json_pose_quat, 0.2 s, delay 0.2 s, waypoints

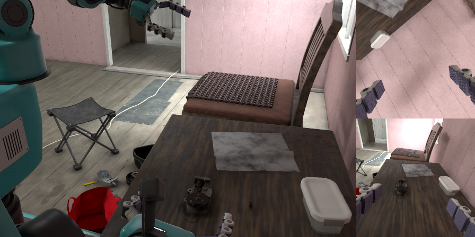R 603 -98 749, 1 96 -29, 99 -4 -9, 116. L 391 508 913, 93 3 -37, 12 92 36, 116. Camera 724 -502 1117, -29 85 -45, 95 32 0
{"right": {"position": [0.603, -0.098, 0.749], "rotation": [0.438, -0.600, -0.536, -0.402], "gripper": 0.116}, "left": {"position": [0.391, 0.508, 0.913], "rotation": [0.547, 0.152, 0.814, 0.120], "gripper": 0.116}}

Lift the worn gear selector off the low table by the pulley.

{"right": {"position": [0.603, -0.098, 0.719]}, "left": {"position": [0.391, 0.508, 0.883]}}
